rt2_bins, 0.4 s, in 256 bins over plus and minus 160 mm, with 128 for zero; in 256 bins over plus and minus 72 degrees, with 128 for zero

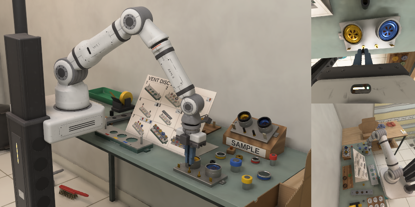R 226 -543 65, 0 1 -100, 3 -100 -1, 9. Base. Camera -839 -1476 740, 65 69 -30, 73 -68 2

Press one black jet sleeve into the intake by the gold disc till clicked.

0 129 127 120 128 128 128 255 128 128 128
